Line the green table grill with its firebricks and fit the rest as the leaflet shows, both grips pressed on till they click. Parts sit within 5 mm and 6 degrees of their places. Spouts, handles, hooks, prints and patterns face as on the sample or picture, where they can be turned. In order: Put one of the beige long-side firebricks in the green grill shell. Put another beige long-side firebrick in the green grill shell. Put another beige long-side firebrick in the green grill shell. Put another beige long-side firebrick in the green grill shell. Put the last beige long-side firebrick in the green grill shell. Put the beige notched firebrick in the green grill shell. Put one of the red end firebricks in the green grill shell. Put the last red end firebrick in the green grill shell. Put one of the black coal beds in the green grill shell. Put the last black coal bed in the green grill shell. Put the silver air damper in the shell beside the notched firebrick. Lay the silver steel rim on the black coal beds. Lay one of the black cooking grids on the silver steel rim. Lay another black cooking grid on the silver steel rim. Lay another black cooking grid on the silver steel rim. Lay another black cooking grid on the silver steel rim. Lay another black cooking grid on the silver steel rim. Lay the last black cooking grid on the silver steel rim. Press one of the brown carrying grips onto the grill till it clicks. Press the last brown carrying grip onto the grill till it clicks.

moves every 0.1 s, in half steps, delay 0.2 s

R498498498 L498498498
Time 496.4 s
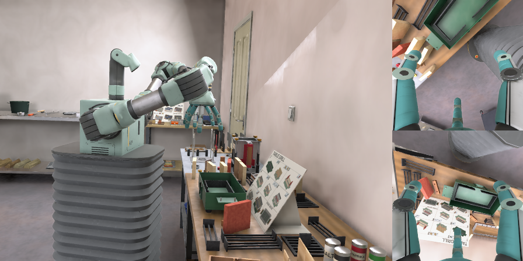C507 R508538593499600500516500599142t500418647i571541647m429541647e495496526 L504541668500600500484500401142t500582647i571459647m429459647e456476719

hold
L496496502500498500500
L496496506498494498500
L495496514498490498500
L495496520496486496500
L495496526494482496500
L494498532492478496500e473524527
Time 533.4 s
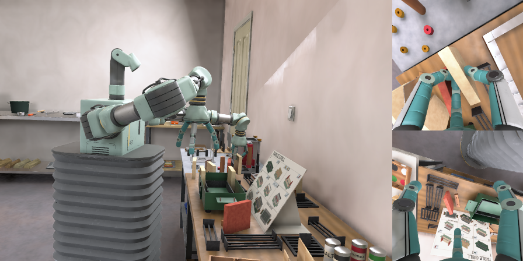C507 R502551550500600500516500599142t500418647i571541647m429541647e478507485 L565599748497597525600500509013t500522646i506491642m493492642e498535714

L493348476502500498500
L490348452
L486382417i498520493m502520492
L482422383
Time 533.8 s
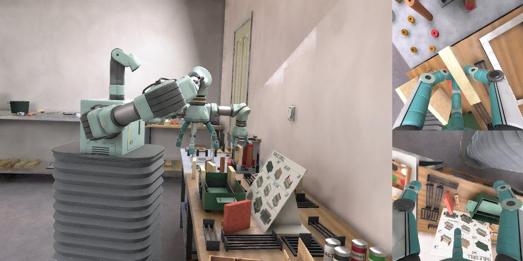C507 R502551550500600500516500599142t500418647i571541647m429541647e478507485 L566582747498597526600500509013t500523646i506492642m493493642e498526714

L479460355500500500500
L478482337
L476492329500502500500
L475496325
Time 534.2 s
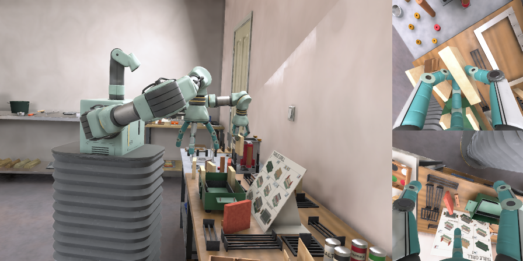C507 R502551550500600500516500599142t500418647i571541647m429541647e478507485 L564568732499596526600499509013t500523646i506493642m493493642e494518717

L475498323500502498500
L475498323t500470482i499520493
L475498325498502498500
L475498325
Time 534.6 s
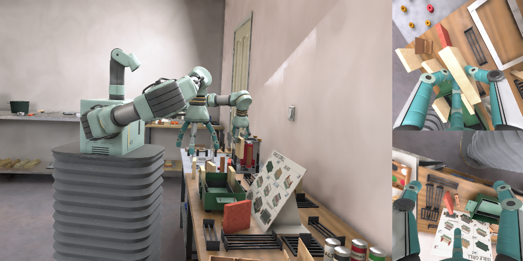C507 R502551550500600500516500599142t500418647i571541647m429541647e478507485 L561567706499596527600499508013t500523646i506493642m492493642e495517715

L475498325
L475500325500502500500
L475498325
L475498325500502498500
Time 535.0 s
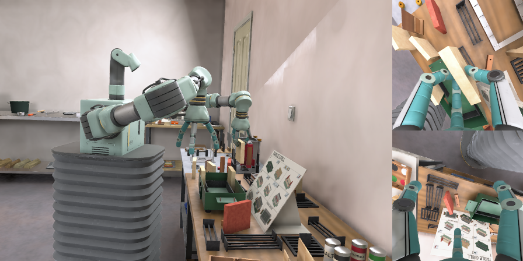C507 R502551550500600500516500599142t500418647i571541647m429541647e478507485 L558568679500596526600498507013t500523646i506493642m492493642e502516707

L477498325e561510389
L475498325e558506377
L475500327498502498500e552502371
L475500327e545498362
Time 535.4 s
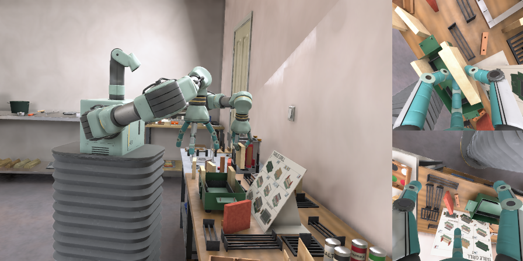C507 R502551550500600500516500599142t500418647i571541647m429541647e478507486 L555568652501596527600497506013t500523646i506493642m492493642e511515693

L478512335t500469482i500520494m502519493e539510362
L478530347500502500500e532524368
L482548383e523538397
L488556424
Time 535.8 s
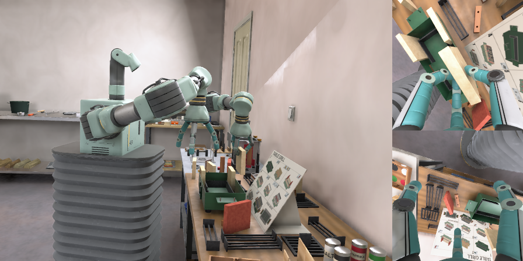C507 R502551550500600500516500599142t500418647i571541647m429541647e478507486 L552569625502596526600497505013t500523646i506493643m492493642e519516673

L492546464
L495528486
hold
L496500500
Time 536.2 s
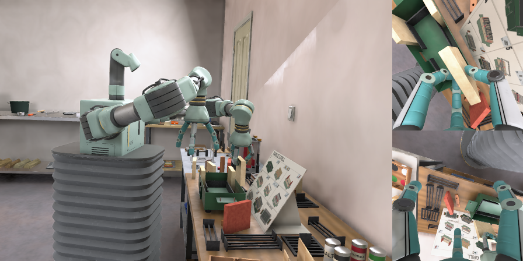C507 R502551549500600500516500599142t500418647i571541647m429541647e478507486 L550577610501596527600497505013t500523646i506493643m492493643e522521660

hold
hold
hold
hold
L498496504500500498500
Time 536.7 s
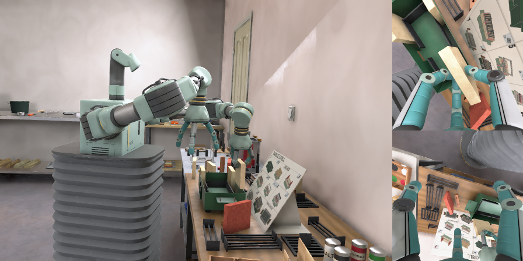C507 R502551550500600500516500599142t500418647i571541647m429541647e478507486 L549579610502596527600497505013t500523646i506493643m492493643e522523659

L500496506
L500496506
hold
hold
hold
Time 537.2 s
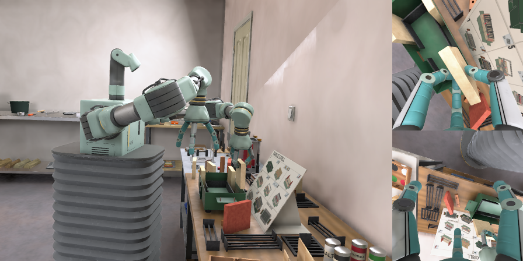C507 R502551550500600500516500599142t500418647i571541647m429541647e478507486 L550579610502596527600496505013t500523646i506493643m492493643e522523660

L496508500500500504500
L496520500500502506500
L496536500
L498544498
L500550496
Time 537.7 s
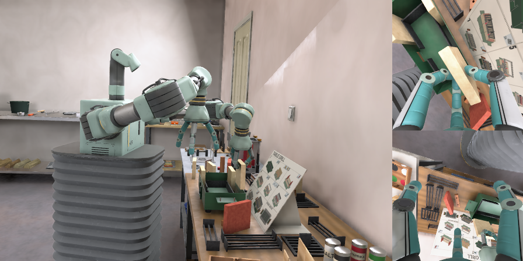C507 R502551550500600500516500599142t500418647i571541647m429541647e478507486 L550581610501596527600498504013t500523646i506493643m492493643e522524660

L500554496
L500554496
L500554498
L500548500
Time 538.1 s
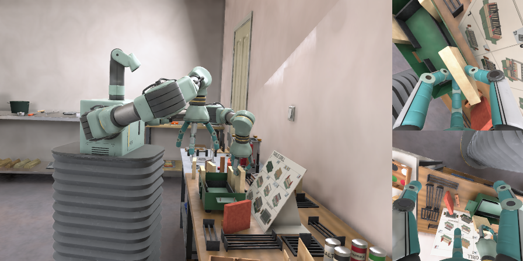C507 R502551550500600500516500599142t500418647i571541647m429541647e478507486 L550589610500596527600499504013t500523646i506493643m492493643e522529659

L498544500
L498536500
L498528500
L498516502
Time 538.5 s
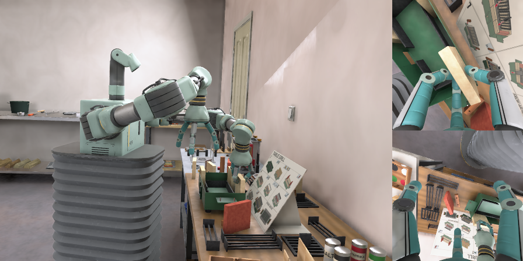C507 R502551550500600500516500599142t500418647i571541647m429541647e478507486 L550597609500596527600499504013t500523646i506493643m492493643e523535658

L498508502
hold
hold
L498500502t500476487i497513495m503512495
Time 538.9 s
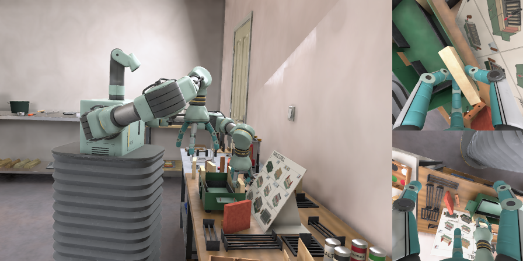C507 R502551550500600500516500599142t500418647i571541647m429541647e478507486 L550601609500596527600499504013t500523646i506493643m492493643e523538658

Lt500491497i499504499m501504499
Lt500501500i501500500m499500500
Lt500502500i502499500m498499500
Lt500503500i503499500m497499500
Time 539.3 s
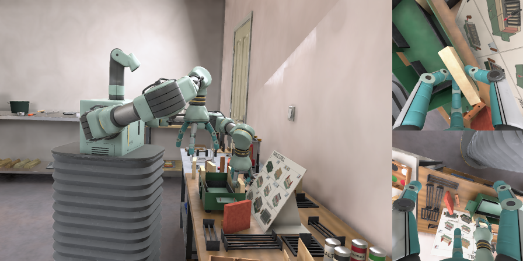C507 R502551550500600500516500599142t500418647i571541647m429541647e478507486 L550601609500596527600499504014t500523646i506492643m492492643e523538658

Lt500503499i504499500m496499500
Lt500510500i518493503m484493503
Lt500508500i518493503m484494503
Lt500503501i514495503m487495503
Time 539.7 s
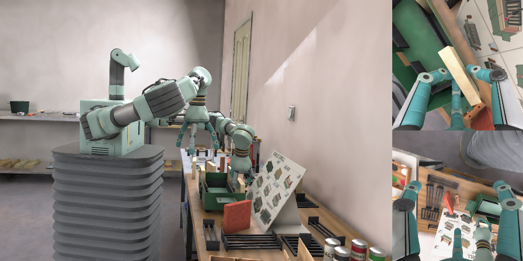C507 R502551550500600500516500599142t500418647i571541647m429541647e478507486 L550602609500596527600499504021t500528646i510490643m489490643e523538658

Lt500498500i507498501
Lm497499501
hold
hold
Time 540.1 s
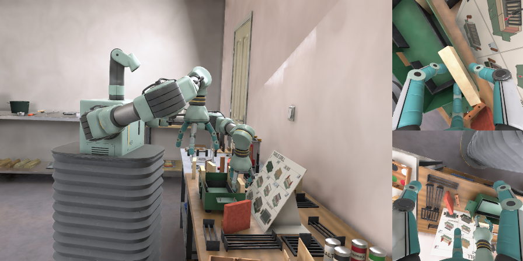C507 R502551550500600500516500599142t500418647i571541647m429541647e478507486 L550602609500596527600499504046t500532647i526484646m474485646e523538658

L496476500
L496456502m499500500
L496430506
L493420516500498500500
L484418551502496502500
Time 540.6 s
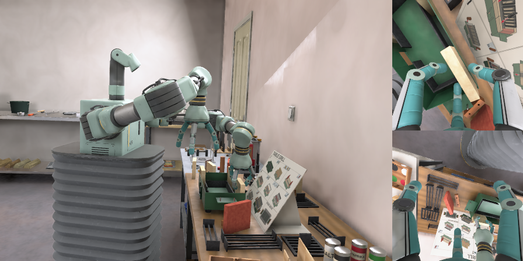C507 R502551550500600500516500599142t500418647i571541647m429541647e478507486 L550598609500596527600499504047t500532646i527484646m473485646e523536658

L474428589506494502500
L466448626508492504500e481466601
L461466646510492504500
L458484656510490504500
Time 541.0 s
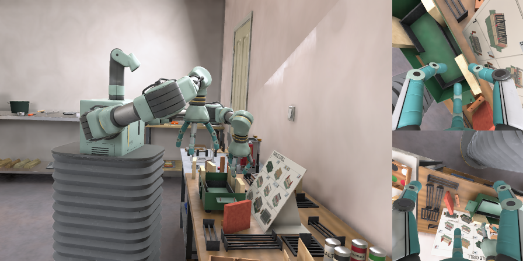C507 R502551549500600500516500599142t500418647i571541647m429541647e478507486 L548586617499596528600499506047t500532646i527484646m473485646e522528664

L456494658512490501500
L456500658512490501500
L456502658512490501500
L456502658512490503500
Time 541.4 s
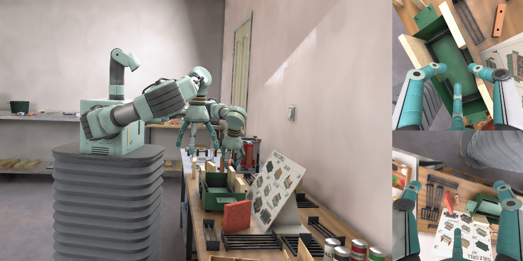C507 R502551550500600500516500599142t500418647i571541647m429541647e478507485 L542584641496594533599500511047t500532646i527484646m473485646e517524684

L456502658512490503500
L456504658512490503500
L456504658512490503500
L456504658512490503500
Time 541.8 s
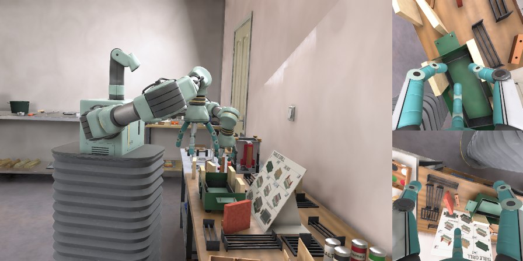C507 R502551550500600500516500599142t500418647i571541647m429541647e478507485 L536584666493592539599500516047t500532646i527484646m473485646e507522702

L456502658512490501500
L457502652512490501500
L459502644512490501500
L464502620510492502500
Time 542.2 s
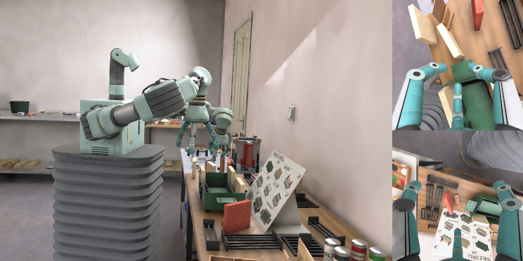C507 R502551550500600500516500599142t500418647i571541647m429541647e478507485 L529585691490589544598500521047t500532646i527484646m473485646e493522718

L473500593508494502500
L483500557
R498498498
hold
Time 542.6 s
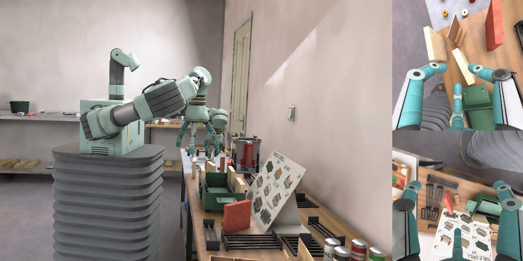C507 R502551550500600500516500599142t500418647i571541647m429541647e478507485 L525586709488587547597500525047t500532646i527484646m473485646e481523728

L496496500
hold
hold
hold
hold
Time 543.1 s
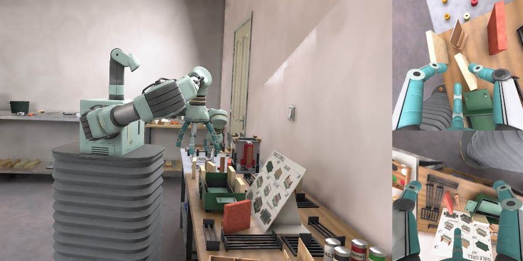C507 R502551550500600500516500599142t500418647i571541647m429541647e478507486 L524586712487587548597500526047t500532646i527484646m473485646e479523729

L498496496
hold
L498494496
hold
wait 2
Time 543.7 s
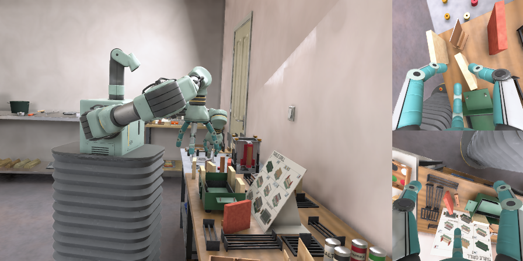C507 R502551550500600500516500599142t500418647i571541647m429541647e478507486 L524586712487587548597500526047t500532646i527484646m473485646e479523729

hold
L498516498
L498534498
L498554498
L498562498
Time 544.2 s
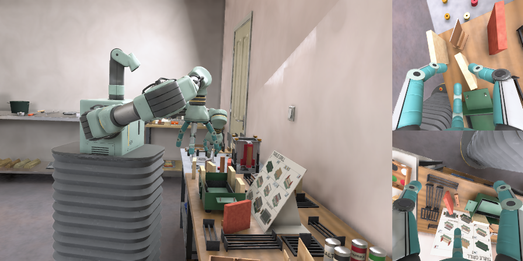C507 R502551550500600500516500599142t500418647i571541647m429541647e478507486 L524586712487587548597500526047t500532646i527484646m473485646e479523729

L498564498
L498560498
L498550498
L498540498
